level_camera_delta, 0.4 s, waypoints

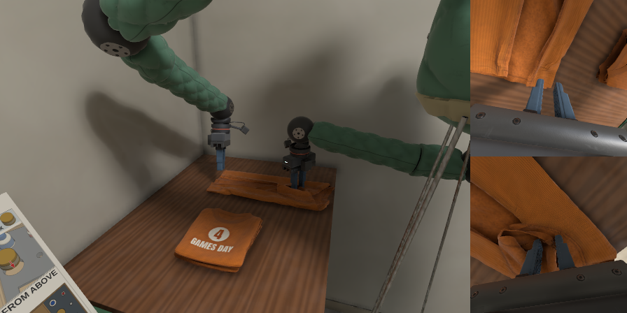R 205 479 879, 0 100 0, 85 0 52, 24. L -66 409 916, -5 97 -25, -17 -26 -95, 19. Base. Camera 501, -1 38 93, 100 4 0

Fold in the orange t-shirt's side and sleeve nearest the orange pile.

R504500502500499500490 L500500500 B500500500
